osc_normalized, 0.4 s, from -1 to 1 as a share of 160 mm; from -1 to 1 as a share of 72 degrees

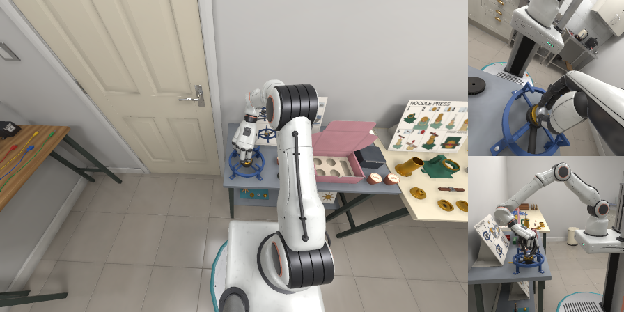R 535 111 99, -5 0 -100, -96 28 5, 20, tips 23 43 177, 34 81 178, 9 86 178, -14 60 80, -31 60 72. Base. Camera 15 160 829, 58 3 -81, 5 -100 0

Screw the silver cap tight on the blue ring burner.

[0.016, 0.013, 0.023, -0.007, 0.000, 0.503, 0.55, -0.004, -0.030, -0.004, 0.000, 0.069, 0.000, 0.001, 0.034, 0.001, 0.002, -0.002, 0.032, 0.003, -0.012, 0.032, 0.000, 0.000, 0.000]
